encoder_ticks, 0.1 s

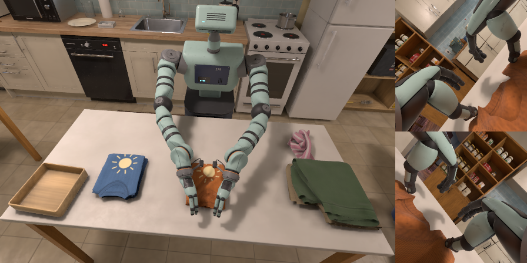R joints 83 17 -55 35 43 -29 42, 795 -37 865, 42 12 -90, 86 26 43, 48, tips 12 9 105, 18 70 105, 3 70 105. L joints 81 21 -55 40 42 -31 44, 795 59 867, 42 -12 -90, -86 25 -44, 48, tips 13 -9 105, 18 -70 105, 3 -70 105. Torso joints 187. Base. Camera 1151 -9 1610, -72 -4 -70, -8 100 2
2992,2246,1418,2445,2538,1713,2524,48,12,9,105,18,70,105,3,70,105,2969,2288,1427,2501,2525,1696,2547,48,13,-9,105,18,-70,105,3,-70,105,187,0,0,2048

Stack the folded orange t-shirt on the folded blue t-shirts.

2986,2253,1421,2464,2530,1702,2538,48,12,9,104,18,70,105,3,70,105,2969,2288,1427,2501,2525,1696,2547,48,13,-10,105,18,-70,105,3,-70,105,187,0,0,2048
